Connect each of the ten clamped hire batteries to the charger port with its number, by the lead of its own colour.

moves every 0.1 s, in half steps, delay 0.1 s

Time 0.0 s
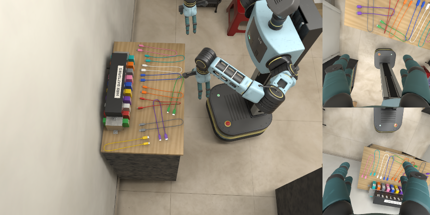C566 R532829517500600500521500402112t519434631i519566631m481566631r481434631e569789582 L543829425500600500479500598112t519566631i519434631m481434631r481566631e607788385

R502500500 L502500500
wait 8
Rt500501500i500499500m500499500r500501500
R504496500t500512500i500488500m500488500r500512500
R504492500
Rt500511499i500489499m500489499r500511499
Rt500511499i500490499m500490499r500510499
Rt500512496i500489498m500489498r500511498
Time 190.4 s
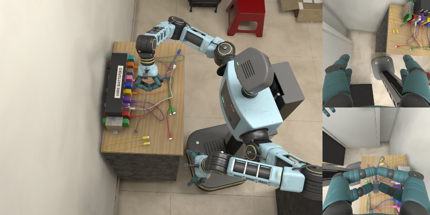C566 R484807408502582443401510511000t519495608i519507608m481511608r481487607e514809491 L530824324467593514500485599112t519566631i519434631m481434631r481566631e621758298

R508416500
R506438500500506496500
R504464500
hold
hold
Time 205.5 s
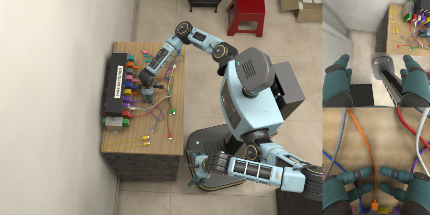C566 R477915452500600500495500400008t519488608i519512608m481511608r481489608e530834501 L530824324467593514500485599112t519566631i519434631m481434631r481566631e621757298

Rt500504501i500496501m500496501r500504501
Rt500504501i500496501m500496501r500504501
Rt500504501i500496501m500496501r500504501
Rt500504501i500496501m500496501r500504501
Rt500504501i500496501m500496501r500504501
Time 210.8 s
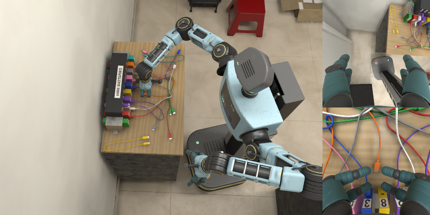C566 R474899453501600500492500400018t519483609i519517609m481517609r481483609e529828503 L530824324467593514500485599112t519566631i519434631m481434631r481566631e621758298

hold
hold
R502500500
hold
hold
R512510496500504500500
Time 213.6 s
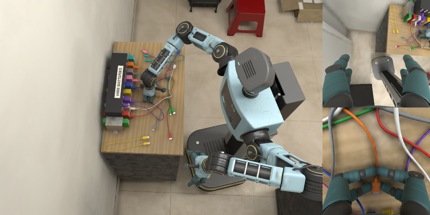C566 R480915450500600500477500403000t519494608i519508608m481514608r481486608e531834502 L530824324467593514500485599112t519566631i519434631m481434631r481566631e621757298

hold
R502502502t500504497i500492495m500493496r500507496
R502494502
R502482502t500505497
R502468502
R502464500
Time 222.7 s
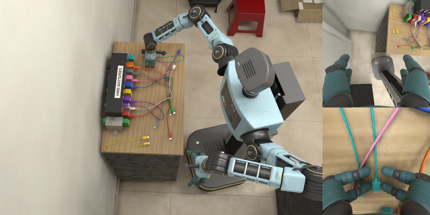C566 R481915509499600500488500401013t519486608i519515608m481515608r481485608e545819515 L530824324467593514500485599112t519566631i519434631m481434631r481566631e621758298

Rt500504501i500496501m500501501r500499501
Rt500504501i500496501
Rt500504501i500496501
Rt500504501i500496501
Rt500504501i500496501
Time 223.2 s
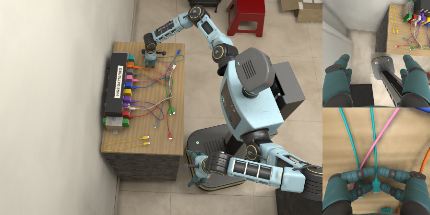C566 R481915509499600500488500401000t519493608i519508608m481514608r481486608e545819515 L530824324467593514500485599112t519566631i519434631m481434631r481566631e621758298

Rt500504501i500496501
Rt500504501i500496501m500501501
Rt500501499i500498499m500498499r500502499
Rt500502498i500496497m500495498r500505498
Rt500504497i500493495m500492496r500508496
Rr500507497
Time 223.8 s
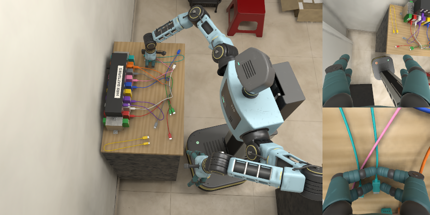C566 R481915509499600500488500401000t519495608i519507608m481514608r481486608e545819515 L530824324467593514500485599112t519566631i519434631m481434631r481566631e621758298

Rm500494497
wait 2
R502502498t500505497i500492495m500492496r500508496
R502494498r500508495
R502482500m500492495
R502468500
R502464500i500491494
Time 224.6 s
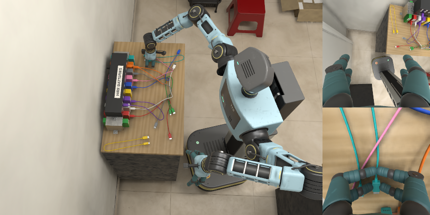C566 R481913509500600500488500401000t519495608i519507608m481513608r481486608e546817516 L529824325467593514500485599112t519566631i519434631m481434631r481566631e621758298

R502468498
R502478498
hold
hold
hold
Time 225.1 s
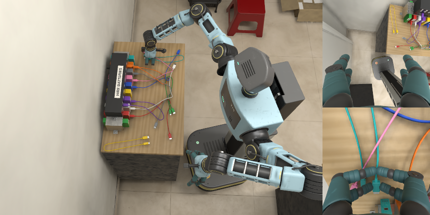C566 R481909509499600500488500401000t519495609i519507608m481513608r481486608e547815517 L530824325467593514500485599112t519566631i519434631m481434631r481566631e621758298

hold
hold
R502484496
R502466490
R500440476500498500500
R501422460500496500500
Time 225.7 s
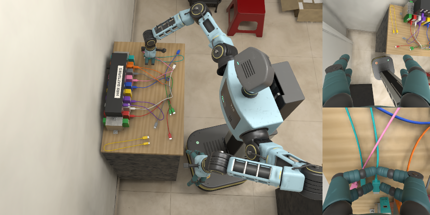C566 R481905508499600500488500401000t519495609i519507608m481513608r481486608e549813517 L530824325467593514500485599112t519566631i519434631m481434631r481566631e621758298

R499416434500496502500
R498422412500494502500
R498434392500494502500
R494448382500494502500
R484460380500494504500
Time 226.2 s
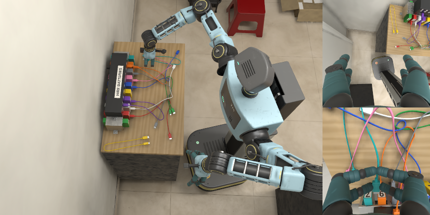C566 R480890491498600501492501400000t519495609i519507608m481513608r481486608e549811517 L530824324467593514500485599112t519566631i519434631m481434631r481566631e621758298

R468472383
R444490403498496502500e425550458
R421508424498496502500
R419520452
R431526473
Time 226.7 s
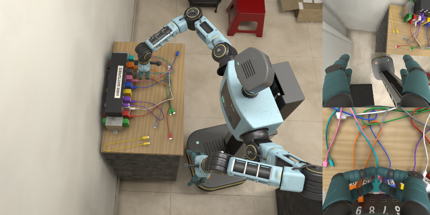C566 R469887470497600500495500400000t519495609i519507608m481513608r481486608e534822509 L530824324467593514500485599112t519566631i519434631m481434631r481566631e621758298

R450526487
R466522495
R482514500
hold
hold
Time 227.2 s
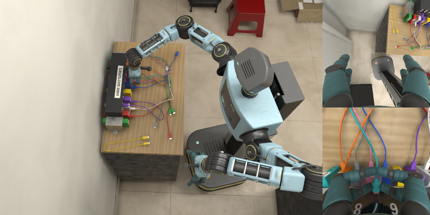C566 R460891468496600500495500400000t519495609i519507608m481513608r481486608e529826504 L530824324467593514500485599112t519566631i519434631m481434631r481566631e621758298

hold
hold
R498498502t500507495i500490492m500490493r500510493
R494498504i500489492m500489493r500511493
R490498504
R490498502
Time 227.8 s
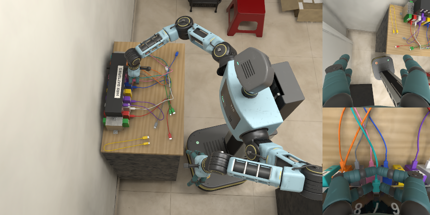C566 R459891468496600500495500400000t519495608i519507608m481513608r481487608e528826503 L530824324467593514500485599112t519566631i519434631m481434631r481566631e621758298

R490498500
R492498500
R494498500
R494498500
hold
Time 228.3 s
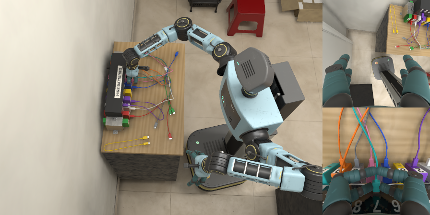C566 R457891468496600500495500400000t519495608i519507608m481513608r481487608e527826502 L530824324467593514500485599112t519566631i519434631m481434631r481566631e621758298

R496500500
hold
hold
hold
R494500502t500510491i500484486m500484487r500516487
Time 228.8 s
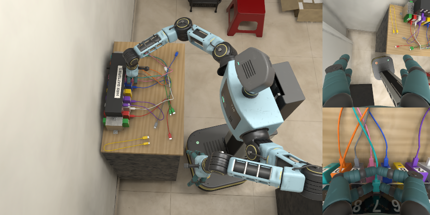C566 R457891468496600500495500400000t519495608i519507608m481513608r481487608e527826502 L530824324467593514500485599112t519566631i519434631m481434631r481566631e621758298

R490500502t500513488i500481481m500481483r500520483
R488502502
R484502502m500481482
R482502502
R482502502
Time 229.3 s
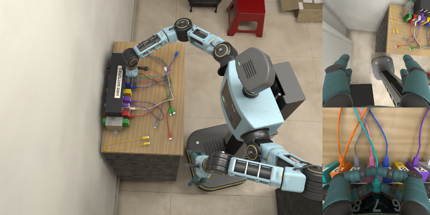C566 R456892468495600500496500400000t519495608i519506608m481513608r481487608e526827501 L530824324466593514500485599112t519566631i519434631m481434631r481566631e621758298

R482502502r500519483
hold
hold
hold
Ri500481481m500481483
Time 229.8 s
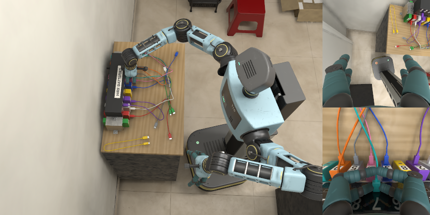C566 R455892468495600500496500400000t519495608i519506608m481513607r481487608e525827501 L530824324467593514500485599112t519566631i519434631m481434631r481566631e621758298

hold
R492502502t500511490i500483483m500482485r500518485
R496502502t500503496i500492492m500489493r500511493
R498500500t500493500i500504499m500499499r500501499
R500498500t500490501i500509500m500503501r500497501
R502498500t500490502i500510502
Rm500502501r500498501
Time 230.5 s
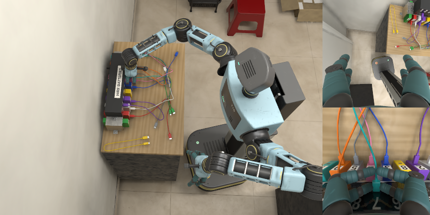C566 R455891468495600500496500400007t519488608i519511608m481515608r481485608e526827501 L530824324467593514500485599112t519566631i519434631m481434631r481566631e621758298

Rt500498501i500503501m500501501r500499501
R506494500m500500501
R512486500t500501500r500501500
R520474500r500501500
R528466517500504500500t500499500i500502500m500501500r500499500
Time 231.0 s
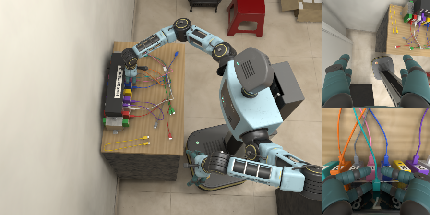C566 R456890468496600500495500400015t519484609i519516609m481516609r481484609e527826502 L530824324467593514500485599112t519566631i519434631m481434631r481566631e621758298

R537460543500508498500
R537466575500516494500i500501500
R530480601500522490500
R522494616498530488500
R518502622496534486500
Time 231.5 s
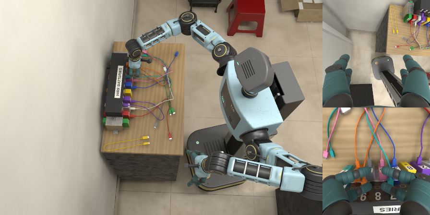C566 R462884482499600500485500401017t519483609i519517609m481517610r481483609e534821509 L530824324467593514500485599112t519566631i519434631m481434631r481566631e621758298

R516506622496538486500
R516508620496538486500
R516514618496538486500
R516528616496538486500
R514542608496536488500
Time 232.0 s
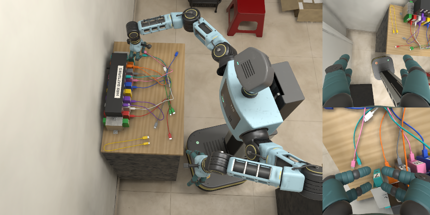C566 R465886508509599495459499409018t519483609i519517609m481517610r481483609e536820510 L530824325467593514500485599112t519566631i519434631m481434631r481566631e621758298

R512556598496530490500
R510556580498522494500
R509548560500514496500
R507532538
R504516518502504500500
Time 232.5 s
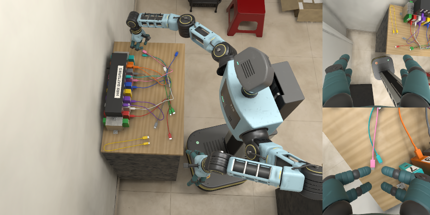C566 R468897527514598489442499418018t519483609i519517609m481517610r481483609e529826504 L530824325467593514500485599112t519566631i519434631m481434631r481566631e621758298

hold
hold
hold
hold
R504508496498500496500t500498500i500502500m500502500r500498500
R506518494494500492500
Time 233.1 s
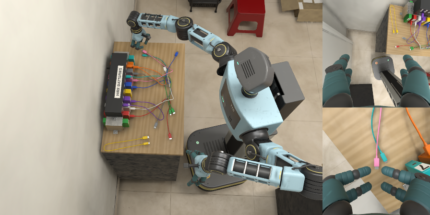C566 R468899528514598490441500419018t519483609i519517609m481517610r481483609e527827502 L530824325467593514500485599112t519566631i519434631m481434631r481566631e621758298

R508520492492500488500i500501500e428506417
R508512490e437502425
R506502492e461500453
hold
hold
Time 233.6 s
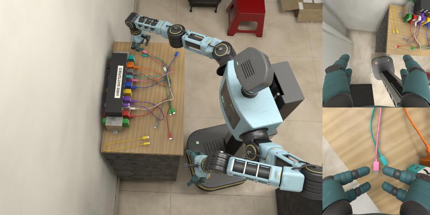C566 R469902527520597486441500419021t519481610i519518609m481519610r481481609e517827491 L529824324467593514500485599112t519566631i519434631m481434631r481566631e621758298

hold
hold
hold
hold
R510492500t500505500i500495500m500494500r500505500e547502555
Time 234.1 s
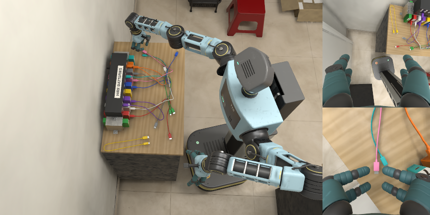C566 R469902527520597486441500419021t519481610i519518609m481519610r481481609e517827491 L530824325467593514500485599112t519566631i519434631m481434631r481566631e621758298

R520482500502502502500
R536470505504508506500t500505500i500495500r500505500
R560464503508516510500t500505500i500495500m500494500r500505500
R582472500510524514500t500505500i500495500m500494500r500505500
R598488496514530518500t500505500i500495500m500494500r500505500
